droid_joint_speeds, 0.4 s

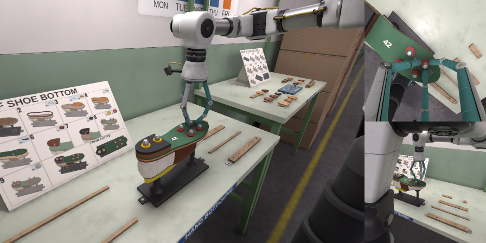R joints 79 32 -88 98 -100 88 -22, 472 -43 189, 0 0 -100, -3 -100 0, 23, tips 0 -18 199, 15 9 199, -16 9 199. Torso joints 455. Base. Camera 242 495 482, 39 -80 -45, -89 -46 5

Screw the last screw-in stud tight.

[0.00, -0.01, 0.00, -0.01, 0.00, 0.00, 0.00, 0.93, 0.000, 0.015, 0.000, -0.013, -0.006, 0.001, 0.010, -0.010, 0.000, 0.000, 0.000, 0.000, 0.000]
